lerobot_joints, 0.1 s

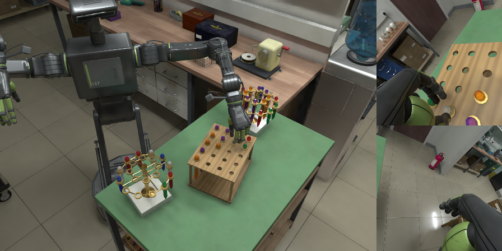R joints 129 68 -82 113 -85 98 -134, 397 -297 414, -1 0 -100, 100 0 -1, 96, tips 15 -12 123, 21 106 124, 4 106 125, -13 107 122, -28 104 102. L joints 116 79 -114 93 81 -56 24, 510 482 194, 0 -1 -100, -99 -13 0, 23, tips 15 -28 124, 24 -66 126, 6 -66 126, -10 -40 66, -21 -39 59. Torso joints 460. Base. Camera 1297 84 1067, -71 18 -68, 25 97 0
{"right_j1.pos": 128.8, "right_j2.pos": 68.2, "right_j3.pos": -82.5, "right_j4.pos": 113.4, "right_j5.pos": -85.4, "right_j6.pos": 98.3, "right_j7.pos": -134.2, "right_grip.pos": 100, "right_thumb_x.pos": 14.9, "right_thumb_y.pos": -12.0, "right_thumb_z.pos": 123.1, "right_index_x.pos": 21.1, "right_index_y.pos": 105.7, "right_index_z.pos": 124.2, "right_middle_x.pos": 3.9, "right_middle_y.pos": 106.3, "right_middle_z.pos": 125.3, "right_ring_x.pos": -12.5, "right_ring_y.pos": 106.7, "right_ring_z.pos": 121.6, "right_little_x.pos": -28.2, "right_little_y.pos": 104.4, "right_little_z.pos": 102.2, "left_j1.pos": 115.5, "left_j2.pos": 79.5, "left_j3.pos": -113.9, "left_j4.pos": 92.5, "left_j5.pos": 81.1, "left_j6.pos": -56.3, "left_j7.pos": 23.9, "left_grip.pos": 24, "left_thumb_x.pos": 15.2, "left_thumb_y.pos": -27.9, "left_thumb_z.pos": 124.5, "left_index_x.pos": 24.1, "left_index_y.pos": -65.8, "left_index_z.pos": 125.7, "left_middle_x.pos": 5.8, "left_middle_y.pos": -65.8, "left_middle_z.pos": 125.7, "left_ring_x.pos": -9.6, "left_ring_y.pos": -40.2, "left_ring_z.pos": 65.8, "left_little_x.pos": -21.2, "left_little_y.pos": -39.0, "left_little_z.pos": 59.3, "t1.pos": 460.0, "forward.pos": 0.0, "left.pos": 0.0, "turn_left.pos": 0.0}

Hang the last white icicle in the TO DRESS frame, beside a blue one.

{"right_j1.pos": 128.8, "right_j2.pos": 68.2, "right_j3.pos": -82.5, "right_j4.pos": 113.4, "right_j5.pos": -85.4, "right_j6.pos": 98.3, "right_j7.pos": -134.2, "right_grip.pos": 100, "right_thumb_x.pos": 14.9, "right_thumb_y.pos": -12.0, "right_thumb_z.pos": 123.1, "right_index_x.pos": 21.1, "right_index_y.pos": 105.6, "right_index_z.pos": 124.3, "right_middle_x.pos": 3.9, "right_middle_y.pos": 106.3, "right_middle_z.pos": 125.3, "right_ring_x.pos": -12.6, "right_ring_y.pos": 106.7, "right_ring_z.pos": 121.6, "right_little_x.pos": -28.2, "right_little_y.pos": 104.3, "right_little_z.pos": 102.2, "left_j1.pos": 115.3, "left_j2.pos": 79.5, "left_j3.pos": -114.0, "left_j4.pos": 92.4, "left_j5.pos": 81.1, "left_j6.pos": -55.9, "left_j7.pos": 23.7, "left_grip.pos": 24, "left_thumb_x.pos": 14.5, "left_thumb_y.pos": -27.6, "left_thumb_z.pos": 124.6, "left_index_x.pos": 24.1, "left_index_y.pos": -66.2, "left_index_z.pos": 125.7, "left_middle_x.pos": 5.8, "left_middle_y.pos": -65.5, "left_middle_z.pos": 125.8, "left_ring_x.pos": -9.6, "left_ring_y.pos": -40.4, "left_ring_z.pos": 65.9, "left_little_x.pos": -21.1, "left_little_y.pos": -39.3, "left_little_z.pos": 58.6, "t1.pos": 460.0, "forward.pos": 0.1, "left.pos": 0.0, "turn_left.pos": 0.0}
